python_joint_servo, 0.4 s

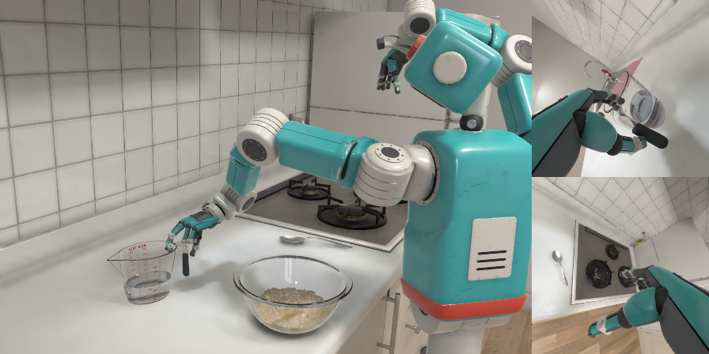R joints 148 11 -88 81 -75 98 -109, 300 22 405, 0 0 -100, 100 0 0, 63, tips 10 -8 81, 14 69 82, 3 70 83, -8 70 80, -19 69 68. L joints -61 130 10 81 -105 82 -34, 272 460 83, -17 38 -91, 39 -82 -42, 48, tips 10 -2 82, 15 -60 83, 4 -60 83, -6 -26 43, -14 -26 39. Torso joints 386. Camera -721 547 504, 93 -24 -26, -24 -97 3
right.servo_j([2.581, 0.200, -1.540, 1.410, -1.301, 1.703, -1.909])
right.gripper.move(0.063)
right.move_thumb(0.010, -0.008, 0.081)
right.move_index(0.014, 0.069, 0.082)
right.move_middle(0.003, 0.070, 0.083)
right.move_ring(-0.008, 0.070, 0.080)
right.move_little(-0.019, 0.069, 0.068)
left.servo_j([-1.065, 2.271, 0.182, 1.422, -1.825, 1.432, -0.594])
left.gripper.move(0.048)
left.move_thumb(0.010, -0.002, 0.082)
left.move_index(0.015, -0.060, 0.083)
left.move_middle(0.004, -0.060, 0.083)
left.move_ring(-0.006, -0.026, 0.043)
left.move_little(-0.014, -0.026, 0.039)
torso.move(0.386)

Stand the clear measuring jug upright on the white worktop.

left.servo_j([-1.064, 2.270, 0.181, 1.423, -1.825, 1.432, -0.594])
left.gripper.move(0.033)
left.move_thumb(0.010, -0.010, 0.082)
left.move_index(0.015, -0.051, 0.083)
left.move_middle(0.004, -0.051, 0.083)
left.move_ring(-0.006, -0.027, 0.043)
